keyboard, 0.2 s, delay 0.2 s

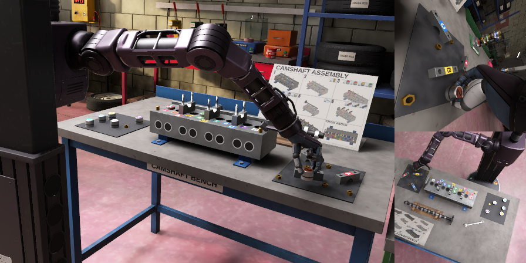R 328 399 939, 11 93 -36, 95 0 30, 25, tips 13 19 104, 21 56 105, 6 57 105, -8 34 49, -18 34 44. Base. Camera 445, 2 31 95, 100 -5 0

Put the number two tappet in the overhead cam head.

> f5 q7 x15 ring 0 1 -1 little 0 2 -1
